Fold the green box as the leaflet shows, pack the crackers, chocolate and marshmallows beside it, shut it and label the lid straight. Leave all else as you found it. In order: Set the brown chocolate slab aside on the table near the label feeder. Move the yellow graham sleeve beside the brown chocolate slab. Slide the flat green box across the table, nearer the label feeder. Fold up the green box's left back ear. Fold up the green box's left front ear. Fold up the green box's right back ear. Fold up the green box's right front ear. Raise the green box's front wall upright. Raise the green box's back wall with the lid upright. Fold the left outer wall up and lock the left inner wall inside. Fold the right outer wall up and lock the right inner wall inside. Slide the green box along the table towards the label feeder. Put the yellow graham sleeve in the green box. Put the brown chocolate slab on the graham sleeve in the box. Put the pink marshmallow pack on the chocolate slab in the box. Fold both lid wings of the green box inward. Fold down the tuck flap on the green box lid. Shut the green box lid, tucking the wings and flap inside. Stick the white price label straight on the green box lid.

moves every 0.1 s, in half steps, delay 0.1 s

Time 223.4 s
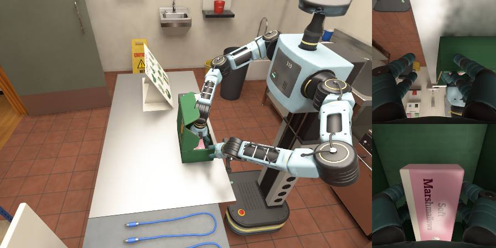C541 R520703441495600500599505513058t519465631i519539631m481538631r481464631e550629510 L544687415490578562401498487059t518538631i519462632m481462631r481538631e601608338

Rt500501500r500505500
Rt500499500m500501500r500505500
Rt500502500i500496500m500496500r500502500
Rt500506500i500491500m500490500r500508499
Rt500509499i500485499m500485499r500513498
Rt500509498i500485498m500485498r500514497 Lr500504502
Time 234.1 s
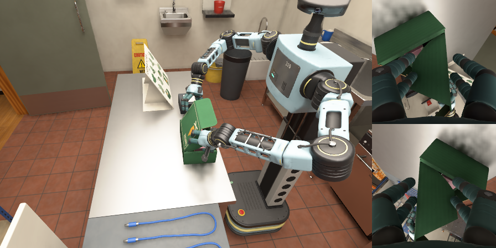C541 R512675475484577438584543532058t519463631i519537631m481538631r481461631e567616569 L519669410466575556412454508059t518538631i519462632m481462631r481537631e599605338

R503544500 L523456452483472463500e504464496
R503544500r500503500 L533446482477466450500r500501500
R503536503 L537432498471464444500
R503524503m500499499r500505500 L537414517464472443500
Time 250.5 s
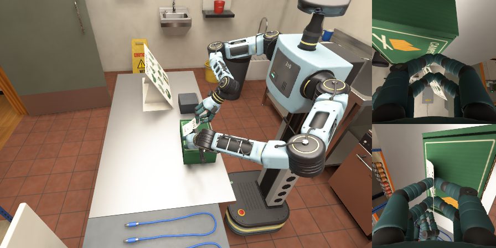C541 R522670450444582495582557508000t519494630i519505630m481505630r481493630e546620529 L510675420475571566406500465000t519506630i519493631m481494630r481507630e586611347

R542558506498500518500 L498504547
R532542505 L493508579
R517522503500500508500 L492512606e440500553
L489514617
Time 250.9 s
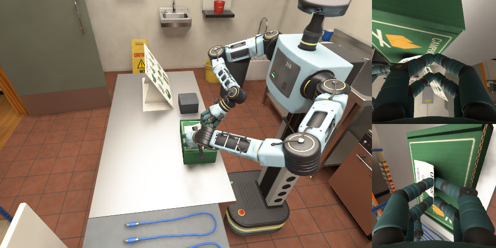C541 R528679451437577494577564508000t519494630i519505630m481505630r481493630e548624528 L509676428475571566406500465000t519506630i519493631m481494630r481507630e581611351

L492516612
R503498503m499488495r500515492 L493518590
L496520571
L499524551
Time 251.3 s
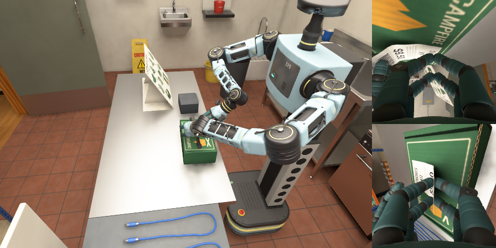C541 R529679451436577494576564508000t519494630i519505630m481505630r481493630e548624527 L507679445475571566406500465000t519506630i519493631m481494630r481507630e572612360

L501526538
L501520524
Lt500494498i500509496m500509496r500491496
Lt500485493i500521488m500521488r500478488
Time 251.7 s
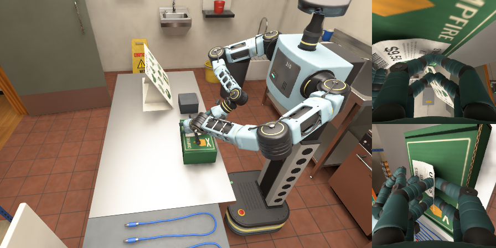C541 R529679451436576494576565508000t519494630i519506630m481505631r481493630e548624527 L507681450475570566406500465000t518506630i519494630m481494630r481507630e570613364

Lt500477487i500531478m500531478r500468478
Lm500531478r500469478
Lt501478487i500531479
Rt500505498i500495498m500494497r500508496
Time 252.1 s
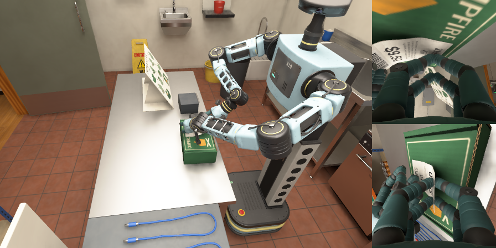C541 R529679451436576494576564508000t519494630i519506630m481505631r481493630e548624527 L507681450475571566406500465000t518504629i519495629m481495630r481505630e570613364

Rt499500500i500499500m500499500r500501500 Lt501478487
Rt500498500i500502500m500502500r500498500
Rt500496500i500504500m500504500r500496500 Lt501477487i500532479
Rt500489500i500511500m500514500r500489500
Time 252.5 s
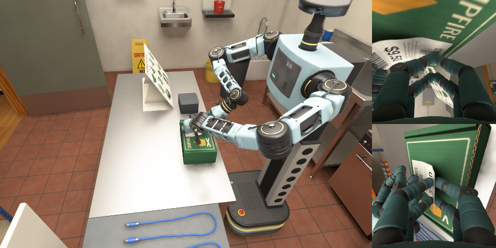C541 R529679451436576494576564508000t518492630i519507630m481506631r481491631e548624527 L507681450475571566406500465000t518504629i519495629m481495630r481505630e570613364

Rt500486500i500515500m500520499r500487500
Ri500512501m500519499
Rt500495501m500515499
Rm500511499r500497501
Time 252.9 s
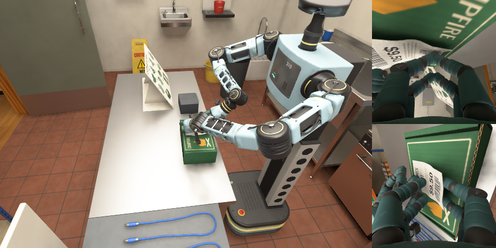C541 R528679451436576495576565507026t518478630i519521631m481522631r481479630e548624527 L507681450475571566406500465000t518504630i519494629m481495630r481505630e570613364

hold
R507498501499498496500
R508500500499498490500m500505500
R508500500499498484500m500504500
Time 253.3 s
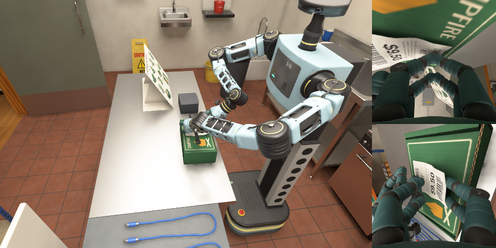C541 R528679451436577494576564507028t518478631i519522631m481528630r481477631e548624528 L507681451475571566406500465000t518504630i519494629m481495630r481505630e570613364

R507502501502500482500m500496501
R510502504503500472500m500494501
R517502506505500453500m500494501
R525498506505500442500m500496500
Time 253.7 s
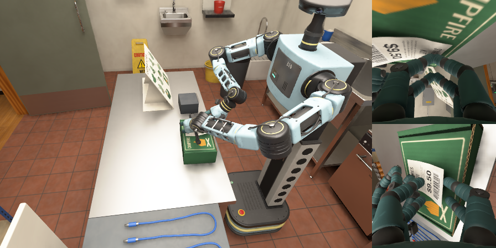C541 R531680451446584495583554508028t518478631i519522631m481526631r481477631e548624528 L507681451475571566406500465000t518504630i519495629m481495630r481505630e570613364

R530492505505500436500
R532474507505500442500
R532448510503500452500m500499500
R527436524502500467500
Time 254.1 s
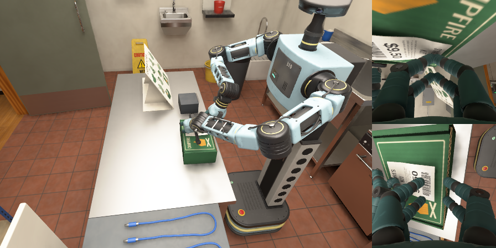C541 R536678451476597498597524509028t518478631i519522631m481523631r481477631e547623529 L507681451475571566406500465000t518504630i519495629m481495630r481505630e570613364

R515438544502500479500
R501452575502500487500 L514506506
R489464609 L535492507e503480489
R476474644500500494500 L556488509i500532478e509464477
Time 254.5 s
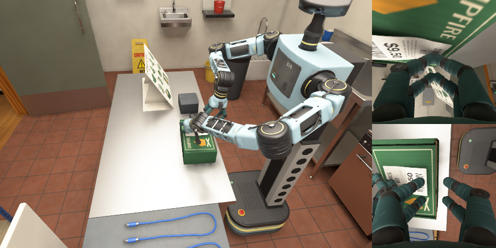C541 R538669459488599499599512510028t518478631i519522631m481523631r481477631e548619538 L507681451475571566406500465000t518504630i519495630m481496630r481505630e570612363

R467480675501500496500 L571492509
R468488662501500496500 L565500506i500533477
R479492610 L544514505
Re525482540 L521520502
